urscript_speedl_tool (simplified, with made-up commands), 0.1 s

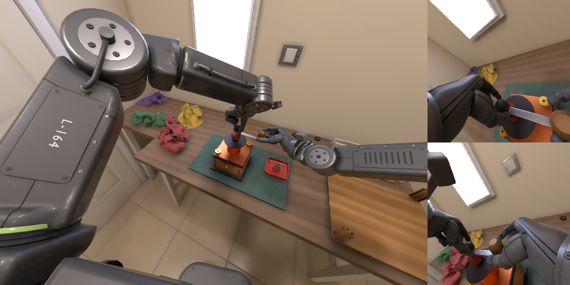R 168 347 387, -85 36 38, 41 0 91, 18, tips 12 18 105, 13 61 105, 5 36 62, -8 34 56, -18 33 50. L 90 340 426, 1 100 0, 33 0 -95, 17, tips 13 -18 104, 13 -60 105, 5 -36 62, -8 -33 55, -18 -33 50. Base. Camera 576, 0 70 71, 100 0 0

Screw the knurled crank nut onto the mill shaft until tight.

right: speedl(in_tool([0.000, 0.000, 0.000, 0.00, 0.00, 0.00]), a=5)
right: rq_move(199)
right: set_thumb([0.000, 0.000, 0.000])
right: set_index([0.000, 0.000, 0.000])
right: set_middle([0.000, 0.000, 0.000])
right: set_ring([0.000, 0.000, 0.000])
right: set_little([0.000, 0.000, 0.000])
left: speedl(in_tool([-0.002, -0.003, -0.001, 0.01, -0.01, -0.05]), a=5)
left: rq_move(218)
left: set_thumb([-0.001, -0.018, 0.000])
left: set_index([0.000, 0.018, 0.000])
left: set_middle([0.000, 0.000, 0.000])
left: set_ring([0.000, 0.000, 0.000])
left: set_little([0.000, 0.000, 0.000])
set_base([0.000, 0.000, 0.00])
